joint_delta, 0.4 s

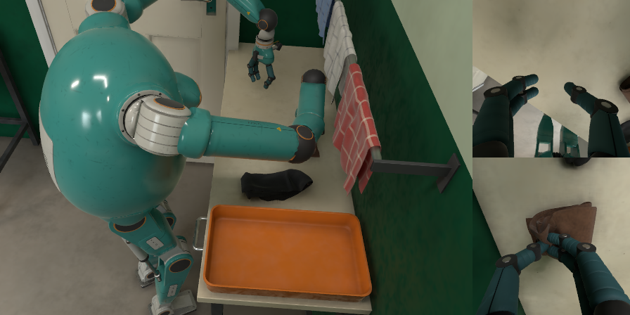R joints 74 30 -62 72 -114 87 84, 544 -95 829, 7 -4 -100, -85 51 -8, 0, tips 0 -12 144, 12 1 145, -12 0 145. L joints 105 51 -110 87 -72 60 -29, 512 181 890, 1 -1 -100, 19 -98 1, 40, tips 0 29 146, 12 -28 146, -12 -28 147. Torso joints 482. Base. Camera -131 -856 1760, 33 61 -72, 90 -44 4

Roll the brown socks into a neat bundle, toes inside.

R501493498470500489480500t500519490i500486492m500486492 L500500500500500500500501t500500500i500500500m500500500 B500500500
